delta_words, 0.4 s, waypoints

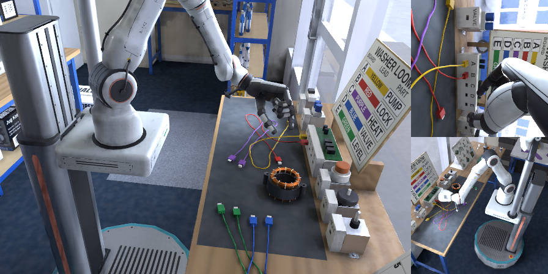R 290 591 1047, 29 61 -74, 95 -6 32, 27, tips 21 33 177, 22 100 178, 9 62 105, -14 57 93, -30 56 84. Base. Camera 1555, 1 52 85, 100 -3 0

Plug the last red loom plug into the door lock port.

R left 16 down 27 near 12 tipnear 1 cw 12 close 1t500500500i499499500m500500500r500500500l500500500 B500500500
